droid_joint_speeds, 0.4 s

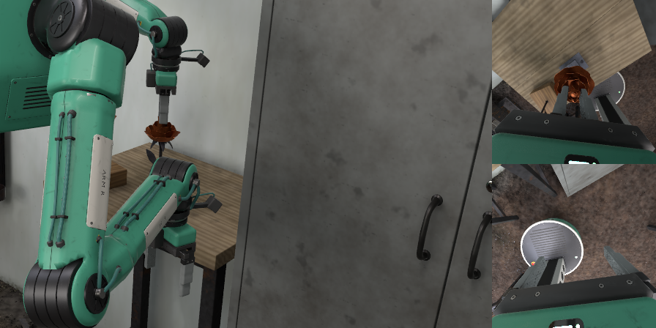R joints -26 29 -18 135 17 -100 33, 248 -246 54, 0 0 -100, 0 -100 0, 110. L joints 87 40 -104 116 -100 76 -133, 487 146 222, 0 -1 -100, -51 -86 1, 22. Torso joints 785. Camera -494 -1278 819, 62 69 -38, 77 -63 10

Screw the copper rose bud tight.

[0.00, 0.00, 0.00, 0.00, 0.00, 0.00, 0.00, 0.00, -0.08, 0.01, 0.10, 0.01, -0.05, 0.08, 1.34, 0.66, 0.000]
